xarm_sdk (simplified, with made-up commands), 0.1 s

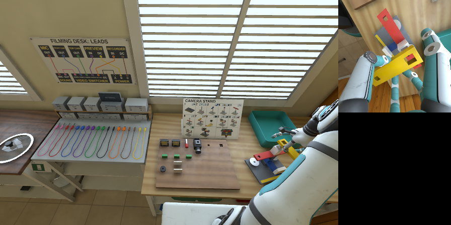R 455 -432 1033, 0 0 -100, 29 -96 0, 38, tips 0 -27 145, 89 -29 145, 15 22 145, -14 22 145, -95 -31 143. Base. Camera 23 187 1720, 70 3 -71, 4 -100 0
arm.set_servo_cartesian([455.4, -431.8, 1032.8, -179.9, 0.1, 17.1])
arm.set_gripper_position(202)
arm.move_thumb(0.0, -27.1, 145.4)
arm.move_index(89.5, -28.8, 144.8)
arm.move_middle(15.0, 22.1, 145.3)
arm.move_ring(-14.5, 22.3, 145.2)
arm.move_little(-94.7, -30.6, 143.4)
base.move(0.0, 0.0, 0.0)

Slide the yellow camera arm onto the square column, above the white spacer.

arm.set_servo_cartesian([455.4, -431.7, 1033.2, -179.9, 0.1, 17.1])
arm.set_gripper_position(122)
arm.move_thumb(0.0, 0.7, 127.6)
arm.move_index(89.1, -28.8, 144.9)
arm.move_middle(9.0, -3.9, 132.3)
arm.move_ring(-9.6, -1.8, 133.2)
arm.move_little(-99.3, -32.0, 139.7)
